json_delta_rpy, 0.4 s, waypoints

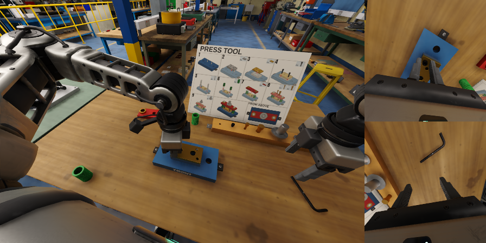R 360 -220 94, 0 0 -100, -100 -5 0, 72. L 302 116 69, 0 0 -100, 95 32 0, 22. Base. Head 19 46. Camera 116 26 409, 66 22 -72, 32 -95 0

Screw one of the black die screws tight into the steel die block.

{"right": {"position": {"x": -0.3, "y": 0.0, "z": 0.0}}, "left": {"position": {"x": 0.2, "y": -0.1, "z": 0.3}, "rotation": {"roll": 0.0, "pitch": -0.5, "yaw": 55.8}}, "head": {"pan": 0.1, "tilt": -0.1}}
